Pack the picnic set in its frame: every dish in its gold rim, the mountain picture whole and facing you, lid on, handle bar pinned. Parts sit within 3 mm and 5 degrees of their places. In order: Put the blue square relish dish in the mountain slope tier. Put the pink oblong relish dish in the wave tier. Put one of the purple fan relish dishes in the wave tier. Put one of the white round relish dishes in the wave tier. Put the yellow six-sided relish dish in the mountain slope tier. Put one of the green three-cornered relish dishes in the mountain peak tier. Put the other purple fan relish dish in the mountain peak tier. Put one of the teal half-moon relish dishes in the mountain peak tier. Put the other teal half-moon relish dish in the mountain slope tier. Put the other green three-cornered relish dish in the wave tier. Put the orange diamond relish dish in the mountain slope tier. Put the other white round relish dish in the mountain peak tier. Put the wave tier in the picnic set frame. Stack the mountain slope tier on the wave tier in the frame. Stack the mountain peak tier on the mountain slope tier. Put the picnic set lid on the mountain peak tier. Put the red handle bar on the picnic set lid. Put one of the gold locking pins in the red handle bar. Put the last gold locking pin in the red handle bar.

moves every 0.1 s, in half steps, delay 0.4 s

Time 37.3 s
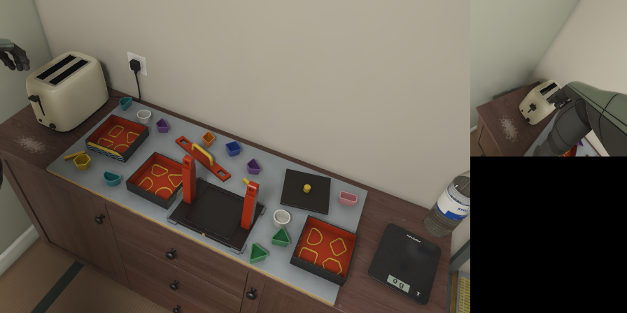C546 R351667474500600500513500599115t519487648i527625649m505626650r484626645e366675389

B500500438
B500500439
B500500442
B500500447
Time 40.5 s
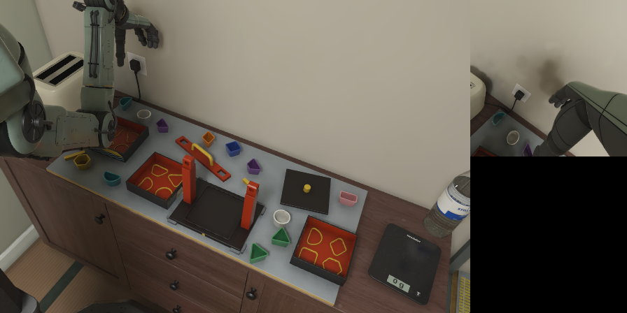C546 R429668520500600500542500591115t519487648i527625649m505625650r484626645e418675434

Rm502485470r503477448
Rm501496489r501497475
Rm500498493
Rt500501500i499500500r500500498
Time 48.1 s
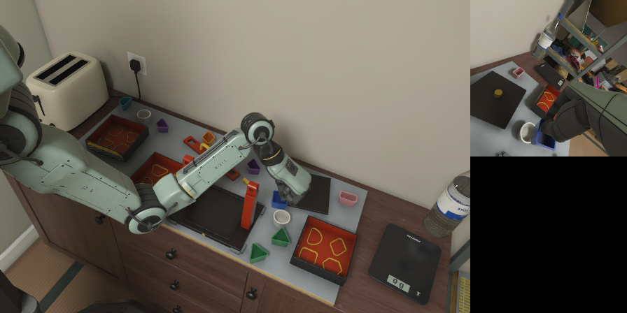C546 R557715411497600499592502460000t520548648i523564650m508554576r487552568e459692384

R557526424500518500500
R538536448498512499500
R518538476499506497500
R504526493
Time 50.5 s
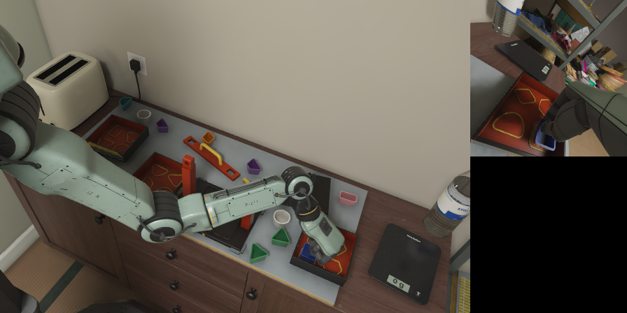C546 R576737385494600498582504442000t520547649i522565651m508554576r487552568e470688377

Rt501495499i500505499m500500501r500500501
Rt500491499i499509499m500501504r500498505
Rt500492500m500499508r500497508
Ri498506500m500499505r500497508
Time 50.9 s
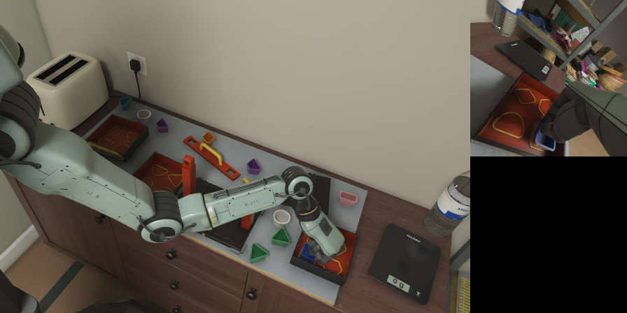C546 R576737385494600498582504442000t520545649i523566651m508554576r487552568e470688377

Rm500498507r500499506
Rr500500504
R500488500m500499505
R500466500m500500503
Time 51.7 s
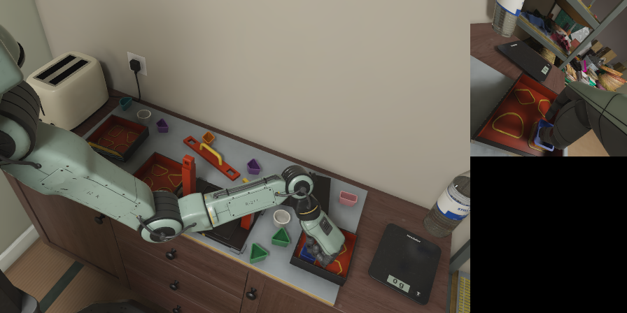C546 R576733385494600498582504442008t520536649i521576650m508552588r487549579e470687377

R543488595503496483500
R545494596504496481500
R545498596504496481500
R545500596504494481500
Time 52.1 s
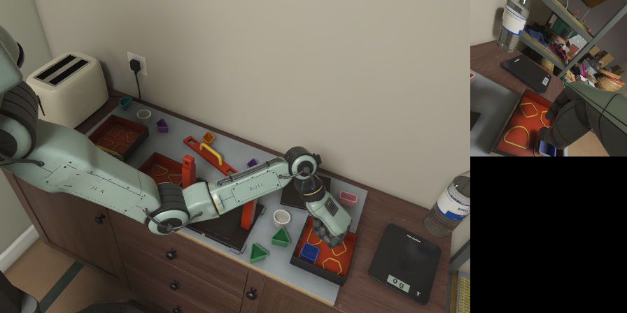C546 R582724398502600499582498443008t520536649i521576650m508552589r487549579e474683383

R544504593505494482500
R540506589505494482500
R536508580505494482500
R529512562503496486500
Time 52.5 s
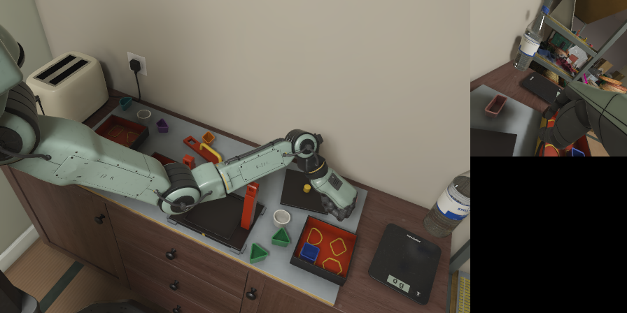C546 R592723419515599501583488446008t520536649i521576650m508552589r487549579e479675393

R521512544503498490500
R511506522
hold
hold
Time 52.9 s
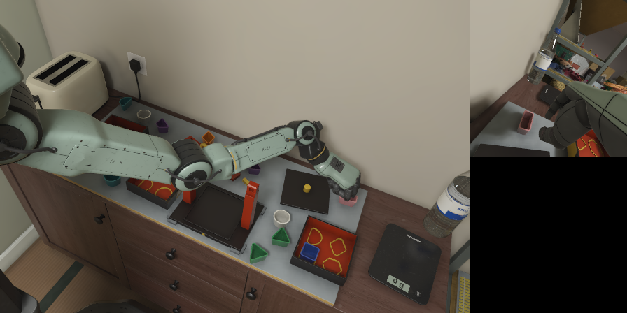C546 R601725436526597504584480449008t520536649i521576650m508552589r487549579e485665403

hold
hold
Re497510498
R500498500e495522497
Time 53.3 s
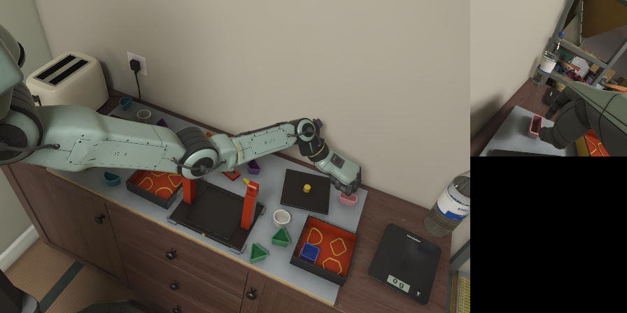C546 R602726439528596505583479449008t520536649i521576650m508552589r487549579e487661404

Re495532497
Re495536497
Re495542497
Re497542498
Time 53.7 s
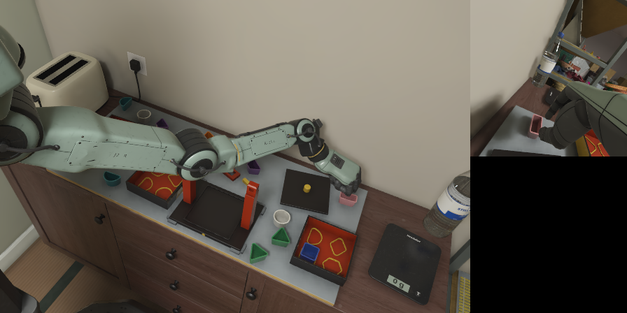C546 R602726439528596506583479449008t520536649i521576650m508552589r487549579e486664404

Re498540499
Re498534499
R500500500e500528500
Re500522500
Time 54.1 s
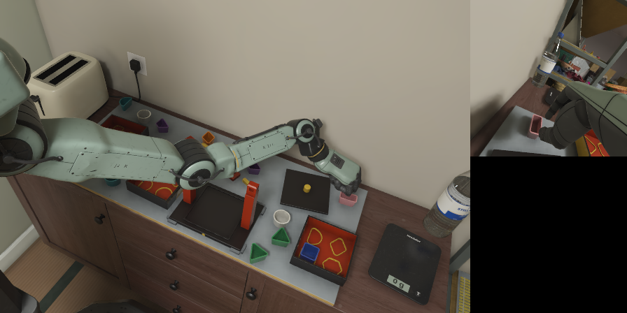C546 R602726439528596506583479449008t520536649i521576650m508552589r487549579e485673404

R500502500
hold
R500500500
hold
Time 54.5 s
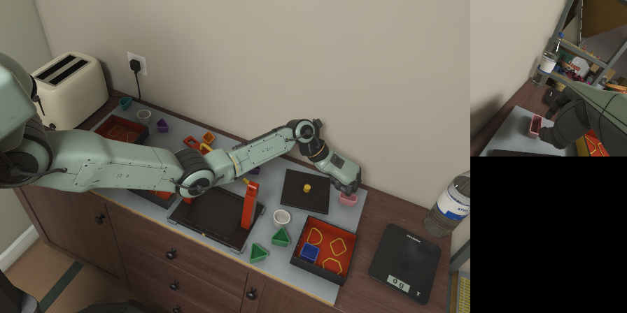C546 R602726439528596506583479449008t520536649i521576650m508552589r487549579e485679403

hold
R504510509501498498500
R507520516
R505526512499500497500
R502528505
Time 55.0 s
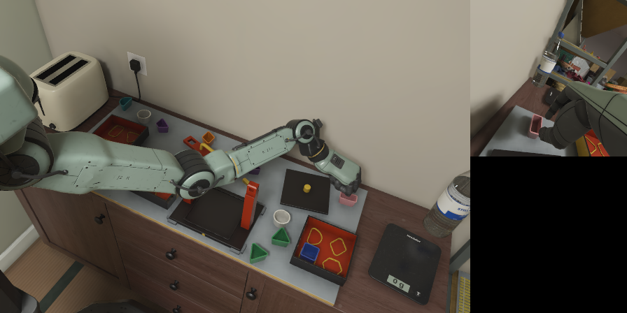C546 R602726439528596505583479449008t520536649i521576650m508552589r487549579e485679404

R499518502
hold
R500500500
hold
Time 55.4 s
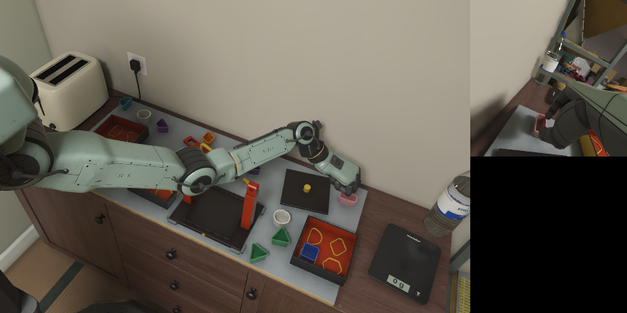C546 R603731442529596506583478449008t520536649i521576650m508552589r487549579e486677405

hold
R501514498500498500500t500502500
R501528498t499505500i500497500
R501530498
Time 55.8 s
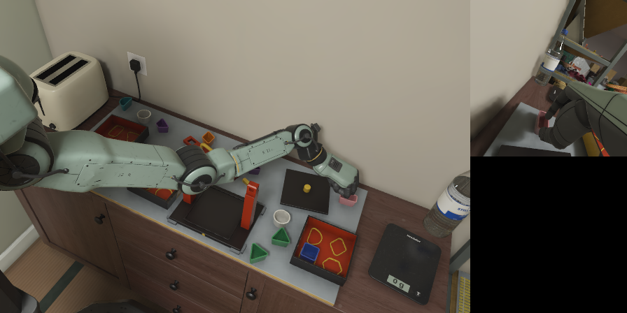C546 R603732442529595506583478449008t520536649i521576650m508552589r487549579e486677405

R500522500t500505500i501497500
R498516499t500505500i500496500
R500508500
Rt500504500i500496500
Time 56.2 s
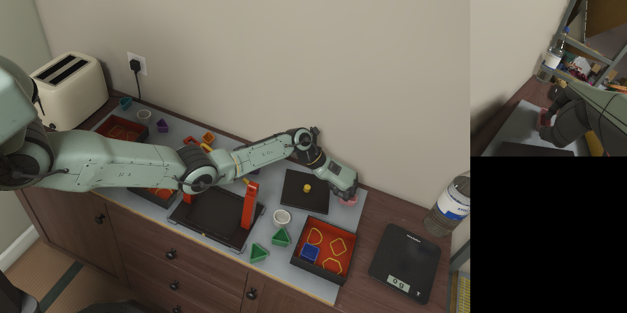C546 R604736442529595506584477450003t519540649i521574650m508552589r487549579e487676405

Rt500505500i500496500
R500500500t500505500i500496500
Rt500504500i500496500
R500496500t500501500i500499500
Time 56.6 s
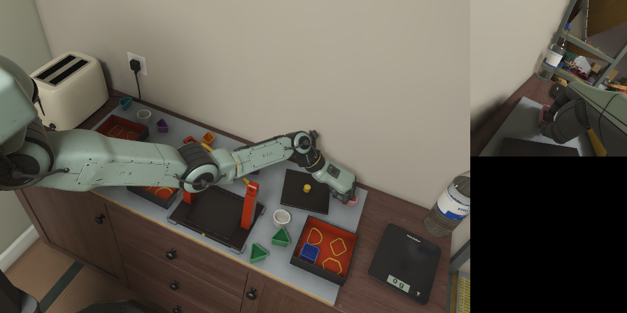C546 R604739442529595506584478450000t519545649i521571650m508552589r487549579e487675405

R497482501t501505498i501495498m500500499r500500499
R495468502500498500500t501510496i502490496m500500496r500500496
R483462506500492500500t501513495i502488495
R471460511500488500500t501512496i502489496m500500496r500500496
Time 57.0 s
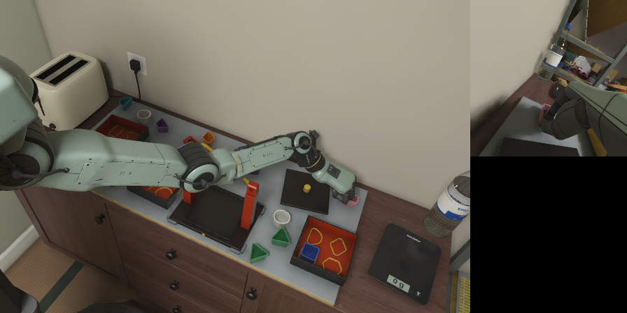C546 R604738442529595506584477450000t519548649i522568651m508552589r487549579e487675405

R465462513502486501500m500500496r500500497
R462462515502484501500m500500496r500500497
R452462516499478502500m500500496r500501497
R441462520499474502500
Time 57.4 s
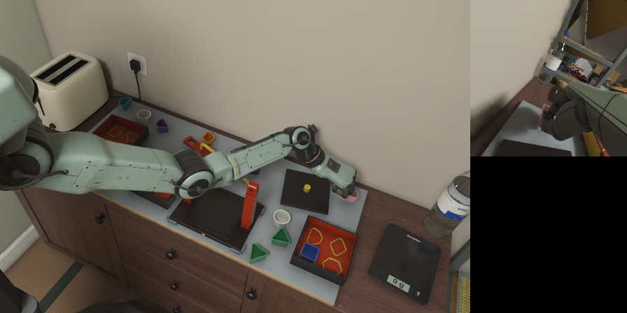C546 R600731443529595507586478454000t519550648i522567650m508552585r487549575e482683403

R433464522499472502500m500500496r500501497
R425466524501466503500
R417470525501462503500m500501497r500501497
R414474523502462501500
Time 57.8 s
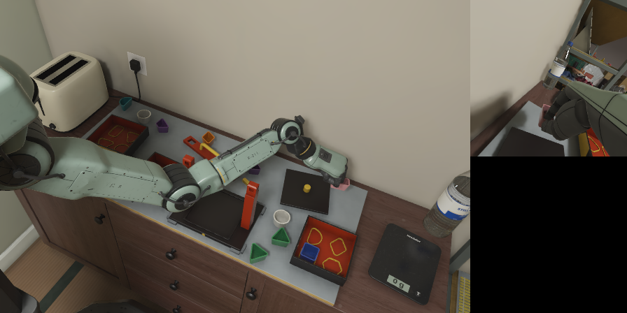C546 R590722447527596512592478468000t520550648i522567650m508552580r487550571e474692399

R410480521502462501500
R406486521499462502500
R402490523499462502500
R398492526501464503500
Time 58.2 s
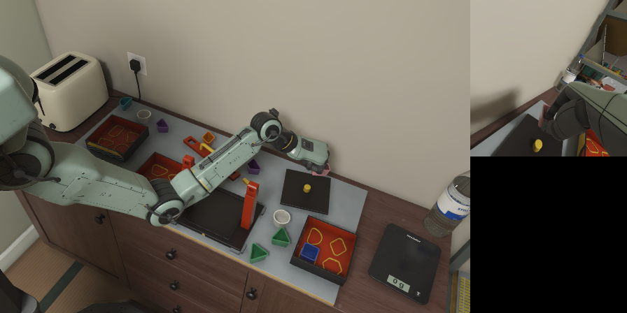C546 R572715452522596519598479494000t520550648i522567650m508553577r487551568e464702394

R396496526501468503500
R395498528501470503500
R397500529501474503500
R397502529499476502500
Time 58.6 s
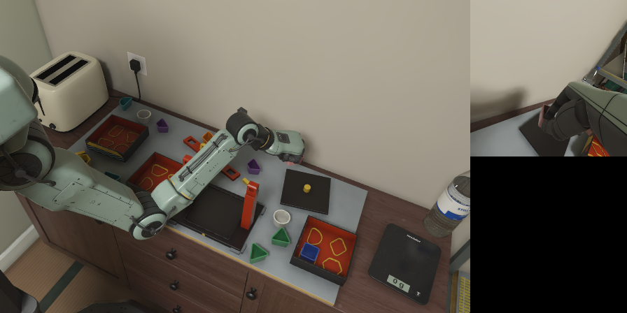C546 R550713457516596524595479521000t520550648i522567650m508553576r487551568e453709389

R396504531499478502500
R396504531501480503500
R396506531501482503500
R397506532501484503500
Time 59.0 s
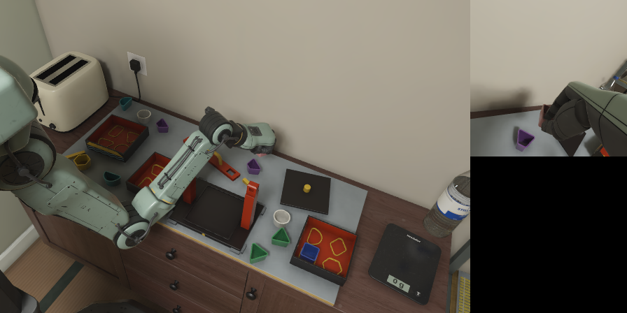C546 R527712463511596526589479540000t520550648i522567650m508553576r487551568e442714385

R397506532502484501500
R397506532500484500500
R397506532499484502500
R397506532501486503500
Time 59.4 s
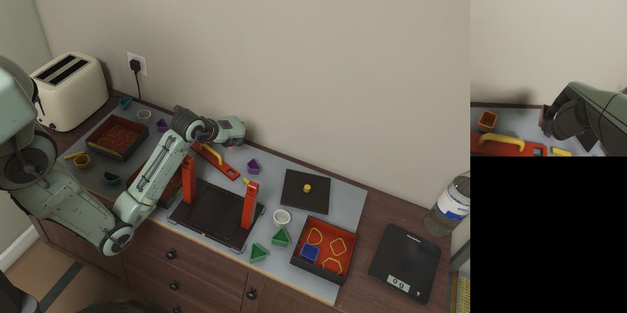C546 R504713470507596528583479551000t520550648i522567650m508553576r487551568e433717382

R396508531501486503500
R396506531500486500500
R396506531500486500500
R397508532501486503500
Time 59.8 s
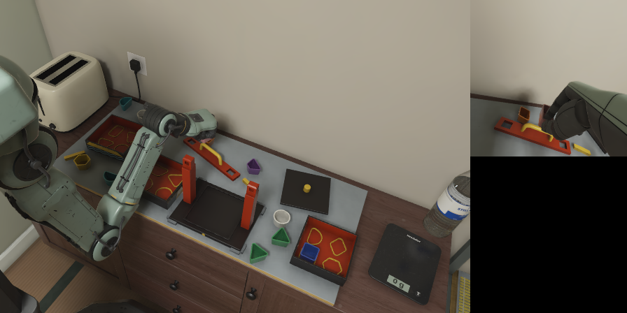C546 R481714476504596528577479560000t520550648i522567650m508553576r487551568e425719379

R397508532501486503500
R397508532500488500500
R397508532500488500500t502511496m500501499r500501500
R397508532502488501500
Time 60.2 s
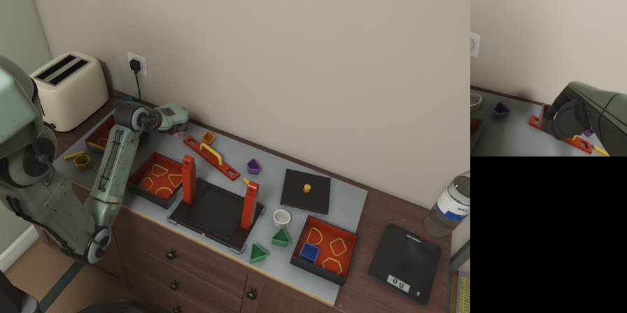C546 R458716483502596529570479568000t520550648i522567650m508553576r487551568e419719377

R397510532501488503500
R398512530501486503500
R400514531502486501500
R400518531500488500500
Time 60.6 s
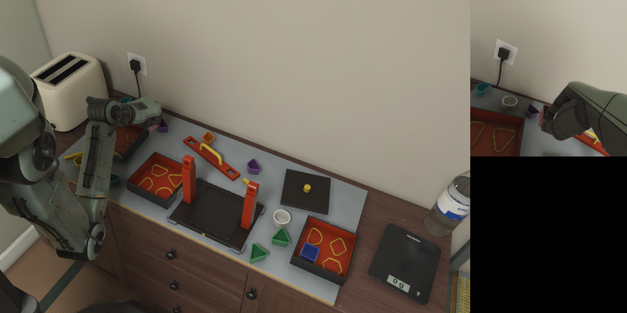C546 R438717489500596529565478573000t520550648i522567650m508554576r487551568e417719378

R415526525500490500500
R447534516
R477532508501496503500
R495516502
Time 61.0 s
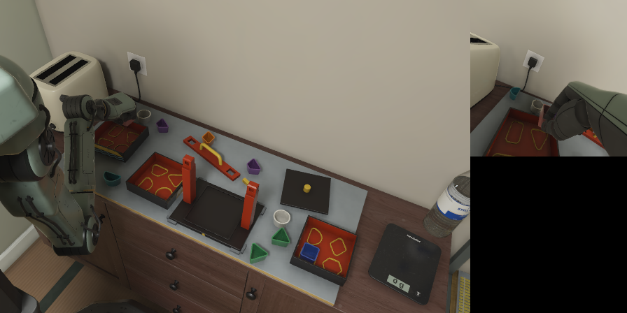C546 R412721497497596529557478579000t520550648i522567650m508554576r487552568e412719382

hold
hold
R500500500
R501506498503500499500
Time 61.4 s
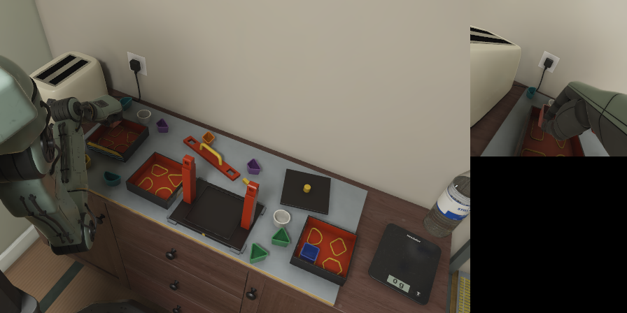C546 R404727499496596529554478581000t520550648i522567650m508554576r487552568e411719381

R500516496508498498500
R498528495511496497500
R497540496508498498500
R499540497
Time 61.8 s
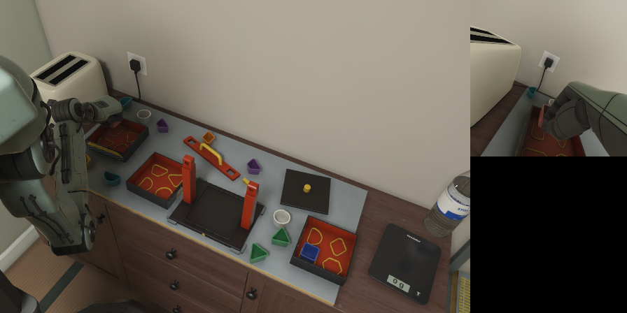C546 R405727499495596529554478581000t520550648i522567650m508554576r487552568e411719381

R500530500
R500516500
hold
hold
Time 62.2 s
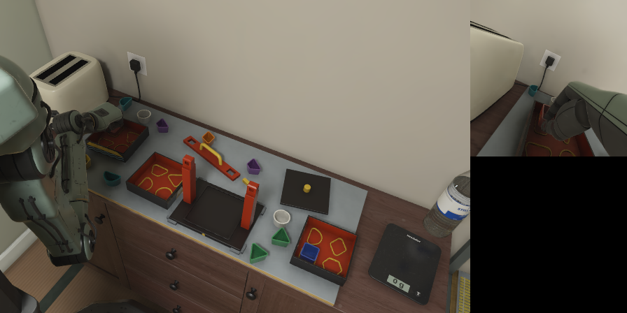C546 R404735499497594534552472580000t520550648i522567650m508554576r487552568e412720374

R500500500
hold
Rt502506498i501494498
Rt500501500i500499500
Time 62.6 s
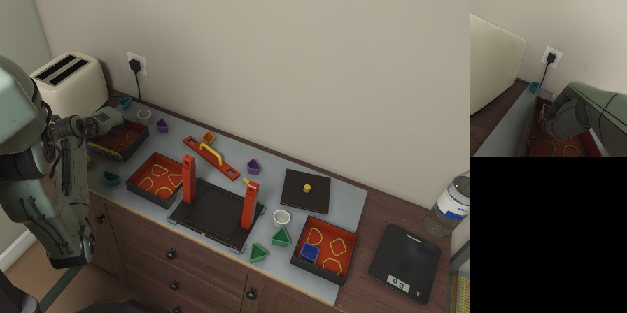C546 R404737499497594535553472580000t520550648i522567650m508554576r487552568e412720373

Rt500499500i500501500
hold
Rt500499500i500501500
Rt500499500
Rt500495500i499504500
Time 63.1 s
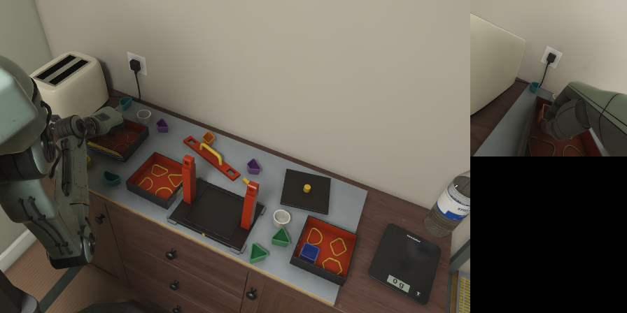C546 R404737499497594535553472580000t520549649i522568650m508554576r487552568e412720373

Rt500489500i498509500m500498504r500498505
Rm500499504r500499506
Ri499504500m500499509r500499506
Rm500500505r500499506
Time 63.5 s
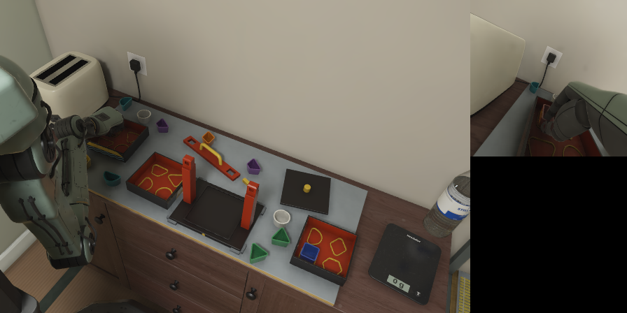C546 R404737499497594535553472580000t520547649i522569650m508554576r487552568e412720373

Ri500498500r500498505
R500490500i500499500m500499504r500498504
R500468500m500499505
R514450503500496500500r500500501
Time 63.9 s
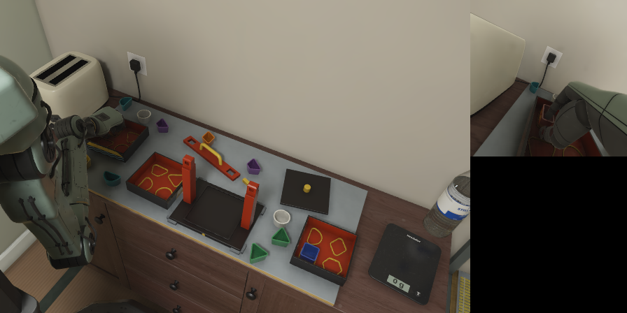C546 R404737499497594535553472580008t520537649i521577650m508553584r487550575e412720373

R542446510500486504500m500501502r500500501
R569456516498480508500m500501502
R582476521497476510500
R584492522497474510500
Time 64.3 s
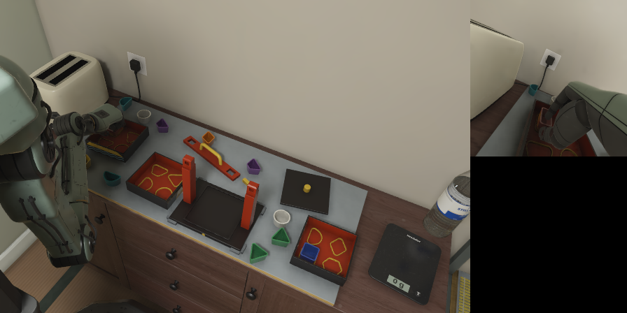C546 R405731499496594535551472581008t520537649i521576650m508552588r487548579e412720375

R586500523497474510500
R588500522496474511500
R595504523496474511500
R600512526494472510500
